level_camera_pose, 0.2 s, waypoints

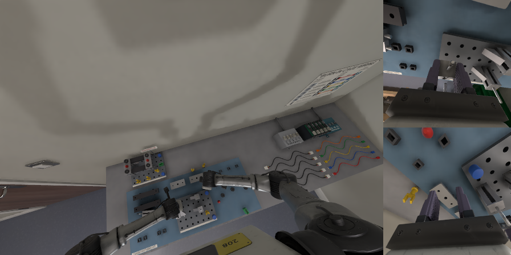R 95 907 42, 0 100 0, -15 0 -99, 36. L -96 898 -103, 3 100 -8, 96 0 29, 30. Base. Camera 1011, 0 90 43, 100 0 0
R524727261500600500485500401036 L476725224503600492596500529030 B500500500

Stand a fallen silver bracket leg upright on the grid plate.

R523728274500600501473501404036 L477723222498600508596500529000
